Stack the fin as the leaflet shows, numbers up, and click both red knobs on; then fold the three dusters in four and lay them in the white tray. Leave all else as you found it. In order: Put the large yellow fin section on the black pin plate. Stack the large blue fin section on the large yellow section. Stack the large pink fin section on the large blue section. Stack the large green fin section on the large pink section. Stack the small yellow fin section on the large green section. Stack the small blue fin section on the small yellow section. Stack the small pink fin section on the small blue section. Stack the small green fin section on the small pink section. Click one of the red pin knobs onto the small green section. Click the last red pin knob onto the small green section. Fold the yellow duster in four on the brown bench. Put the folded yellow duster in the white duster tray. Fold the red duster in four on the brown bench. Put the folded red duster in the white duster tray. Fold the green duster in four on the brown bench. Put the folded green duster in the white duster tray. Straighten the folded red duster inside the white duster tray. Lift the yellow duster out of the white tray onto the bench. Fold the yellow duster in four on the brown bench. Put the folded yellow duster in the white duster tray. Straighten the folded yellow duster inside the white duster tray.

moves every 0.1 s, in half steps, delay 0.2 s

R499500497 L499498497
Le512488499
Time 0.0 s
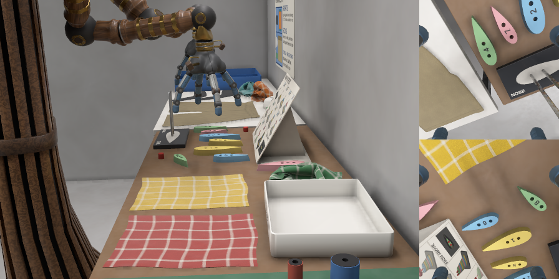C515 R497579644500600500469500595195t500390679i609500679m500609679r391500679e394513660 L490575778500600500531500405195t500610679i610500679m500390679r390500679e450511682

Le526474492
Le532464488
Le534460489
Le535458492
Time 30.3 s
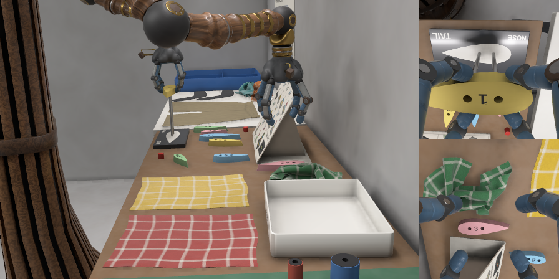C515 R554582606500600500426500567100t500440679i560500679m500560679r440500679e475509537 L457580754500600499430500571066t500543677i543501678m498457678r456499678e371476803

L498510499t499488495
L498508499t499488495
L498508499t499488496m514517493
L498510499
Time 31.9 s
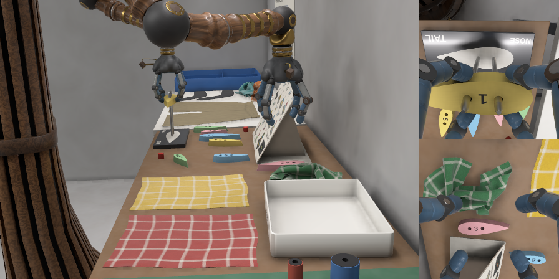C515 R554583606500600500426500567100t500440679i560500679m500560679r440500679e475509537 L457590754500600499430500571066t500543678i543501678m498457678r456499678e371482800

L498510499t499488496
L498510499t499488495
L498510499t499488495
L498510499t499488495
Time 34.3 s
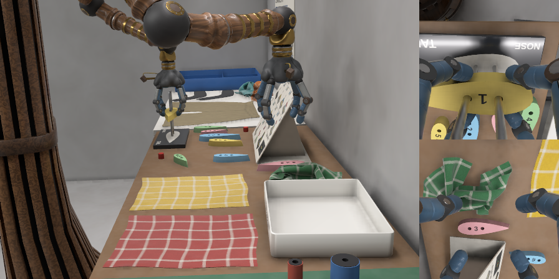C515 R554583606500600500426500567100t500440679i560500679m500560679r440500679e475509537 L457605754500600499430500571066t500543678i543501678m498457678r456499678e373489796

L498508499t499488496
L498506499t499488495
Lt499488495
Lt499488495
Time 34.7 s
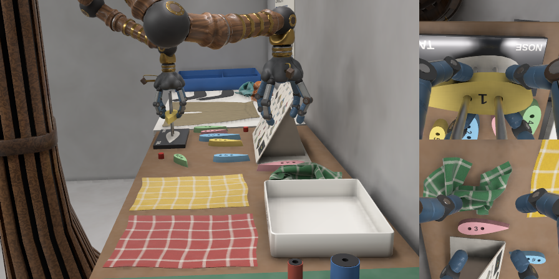C515 R554583606500600500426500567100t500440679i560500679m500560679r440500679e475509537 L457607754500600499430500571066t500543678i543501678m498457677r456499678e373490796

Lt499488496
Lt499488496
Lt499489496i483493494m507516494r519507493
Lt499495499i493496498m504507498r508504498
Lt500501500i500499500m501500500r500501500
Li501499500m500499500r499501500
Lt500502500i502499500m501498500r498501500
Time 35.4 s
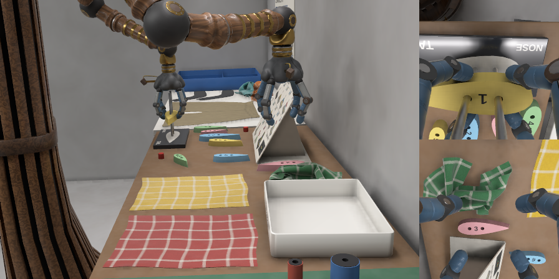C515 R554583606500600500426500567100t500440679i560500679m500560679r440500679e475509537 L457607754500600499430500571067t500543678i543502678m498457678r456498678e373490796

Lt500502500i502499500m501498500r498501500
Lt500504500i504499500m501496500r496501500
Lt500509500i510499500m502489500r491501500
Lt500508500
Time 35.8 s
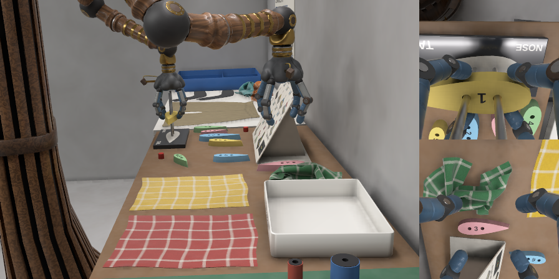C515 R554583606500600500426500567100t500440679i560500679m500560679r440500679e475509537 L457607754500600499430500571073t500546678i546502678m498454678r453499678e373490796

Lt500506501i507499501m501493501
hold
hold
Lt500501500
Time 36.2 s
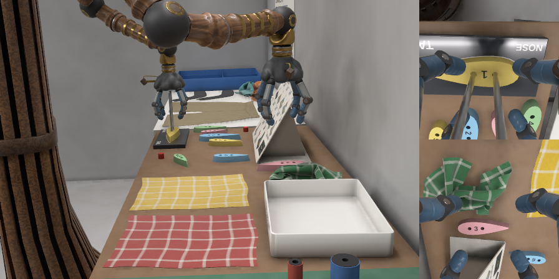C515 R554583606500600500426500567100t500440679i560500679m500560679r440500679e475509537 L457607754500600499430500571092t500556679i556500679m500444679r445499678e373490796

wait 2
L498494499
L498488499
L498476499
L498466499
L498454499
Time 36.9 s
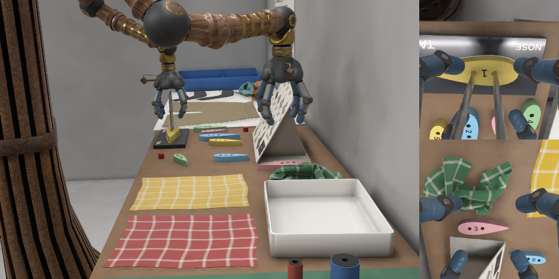C515 R554583606500600500426500567100t500440679i560500679m500560679r440500679e475509537 L457606754500600499430500571093t500557679i556500679m500444679r444499678e373490796

L498444499
L496434498e502464519
L498426499
L499422497
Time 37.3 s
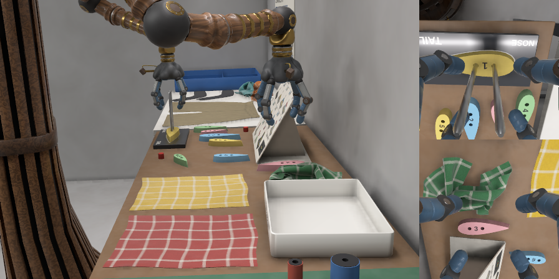C515 R554583606500600500426500567100t500440679i560500679m500560679r440500679e475509537 L457595754500600500429500571093t500557679i556500679m500444679r444499678e372485798

L502422496
L506434496500494500500
L511452494500488500500
L521474492499480502500
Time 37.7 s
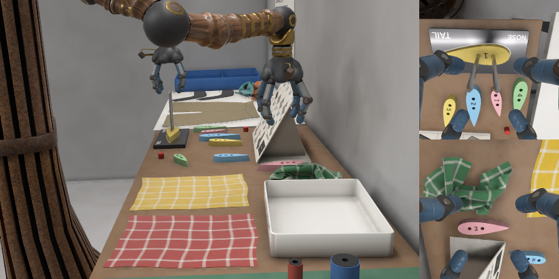C515 R554583606500600500426500567100t500440679i560500679m500560679r440500679e475509537 L457577754500600500429500570093t500557679i556500679m500444679r444499678e371476803

L527492490499472502500
L532500488500470500500
L532502488501470498500
L529500489500468500500
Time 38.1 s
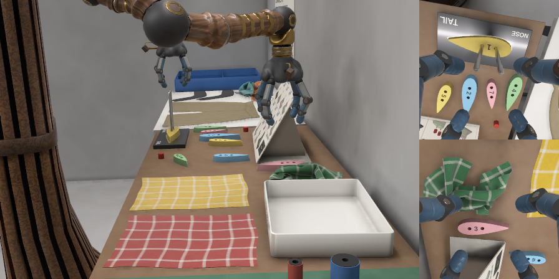C515 R554583606500600500426500567100t500440679i560500679m500560679r440500679e475509537 L463573752500600499418500557093t500557679i556500679m500444679r444500678e373477802

L530500487500468500500
L530500487501470498500
L531500490501470498500
L530502487502470501500
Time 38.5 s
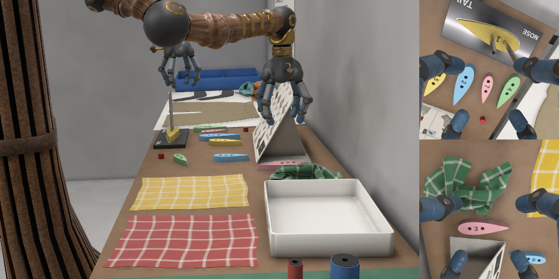C515 R554582606500600500426500567100t500440679i560500679m500560679r440500679e475509537 L470573750500600499406500535093t500557679i556500679m500444679r444500678e378484799

L532502488502470501500e534520485
L532500488501470498500
L531500490501470498500
L527510488501470498500
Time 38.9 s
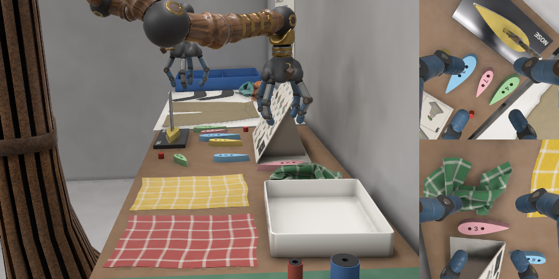C515 R554582606500600500426500567100t500440679i560500679m500560679r440500679e475509537 L478574747500600500401500512093t500557679i556500679m500444679r444500678e385490795

L527520490501470498500
L527530490500470500500
L527538490500470500500
L524542491501470498500
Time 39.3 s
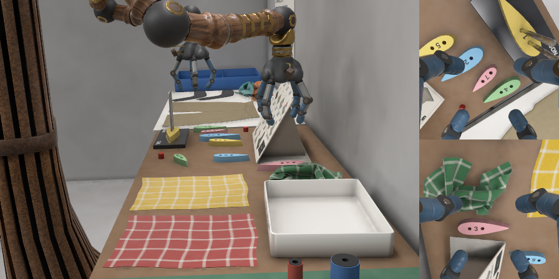C515 R554582606500600500426500567100t500440679i560500679m500560679r440500679e475509537 L484577745500600500401500488093t500557679i556500679m500444679r444500678e389496790

L524542491501470498500e522530471
L524542491501470498500e522528471
L524542491501470498500e522530466
L524544491501468498500e522530466
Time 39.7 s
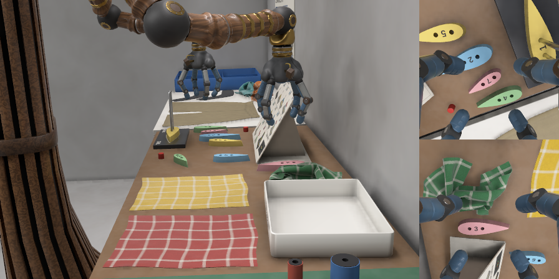C515 R554583606500600500426500567100t500440679i560500679m500560679r440500679e475509537 L491587743499600500407499464093t500557679i556500679m500444679r444500678e394504783

L524544491501470498500
L523544493501472498500
L521546492501474498500
L514554493501480498500
